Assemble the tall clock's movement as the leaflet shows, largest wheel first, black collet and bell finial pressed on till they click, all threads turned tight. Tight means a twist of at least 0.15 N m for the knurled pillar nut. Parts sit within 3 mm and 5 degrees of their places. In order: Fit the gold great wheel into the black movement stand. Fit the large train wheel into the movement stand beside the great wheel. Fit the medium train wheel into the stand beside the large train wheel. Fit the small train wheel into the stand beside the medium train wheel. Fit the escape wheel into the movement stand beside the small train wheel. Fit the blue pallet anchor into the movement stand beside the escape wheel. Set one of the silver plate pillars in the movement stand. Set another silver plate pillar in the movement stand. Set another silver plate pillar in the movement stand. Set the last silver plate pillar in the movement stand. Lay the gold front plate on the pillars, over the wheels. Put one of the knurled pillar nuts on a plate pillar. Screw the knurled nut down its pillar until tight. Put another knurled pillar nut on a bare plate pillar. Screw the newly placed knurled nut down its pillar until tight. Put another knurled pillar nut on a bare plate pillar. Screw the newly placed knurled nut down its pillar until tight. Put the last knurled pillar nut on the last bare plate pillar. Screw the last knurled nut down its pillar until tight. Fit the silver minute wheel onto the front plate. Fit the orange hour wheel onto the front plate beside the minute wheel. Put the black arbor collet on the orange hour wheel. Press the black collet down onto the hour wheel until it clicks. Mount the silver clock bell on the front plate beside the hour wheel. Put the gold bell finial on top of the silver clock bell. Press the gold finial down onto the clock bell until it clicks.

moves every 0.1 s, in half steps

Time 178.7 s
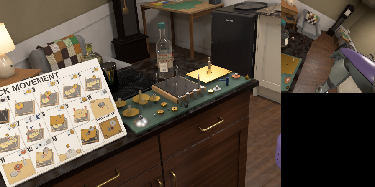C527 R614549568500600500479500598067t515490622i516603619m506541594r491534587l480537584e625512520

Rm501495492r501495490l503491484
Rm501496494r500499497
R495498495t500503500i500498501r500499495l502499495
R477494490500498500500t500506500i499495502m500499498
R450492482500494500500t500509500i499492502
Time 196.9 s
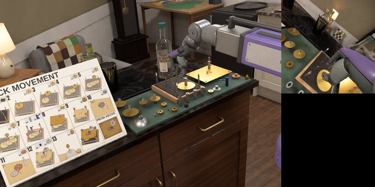C527 R522622526498600503438496578009t515528622i515567623m506537587r491532578l482532570e561576486

R408482444498480500500
R404492442498478500500
R404496442498480500500
R404498442498480500500
R406500442498482500500
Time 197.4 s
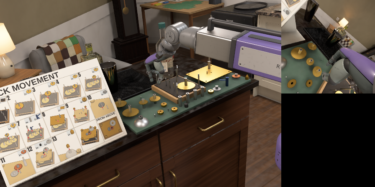C527 R498620511500600502425499566009t515528622i515567623m506537587r491532578l482532570e542573478

R406502442496480501500
R414508445496482501500
R427518453498486500500
R443528464500490500500
R456536472500492502500
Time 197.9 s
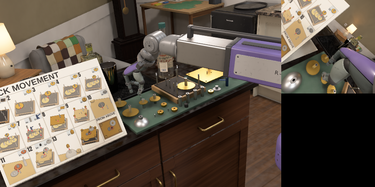C527 R478625500501600500418500557009t515528622i515567623m506537587r491532578l482532570e525576472

R467534478500494502500
R478526486
R489516490500498500500
R495508495
hold
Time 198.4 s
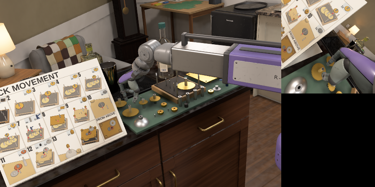C527 R474631497500600500416500555009t515528622i515567623m506537587r491532578l482532570e520581470

R500500498
hold
hold
R502498500
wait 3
R502514502500498502500
R500530502
